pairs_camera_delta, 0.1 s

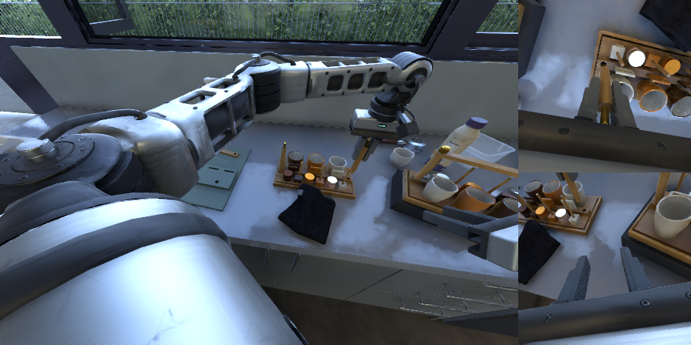R 377 88 358, -19 -16 97, 97 -16 16, 41. L 285 -48 485, -1 71 71, -98 -16 15, 15. Base. Head 48 45. Camera 438, 0 -71 -71

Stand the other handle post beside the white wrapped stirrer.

R: position x=+0 y=+0 z=+0 | L: position x=+1 y=+13 z=+14 rotation rx=+0.0 ry=+0.7 rz=+0.0 grip=-8 | base forward=+0 left=+0 turn_left=+0.0
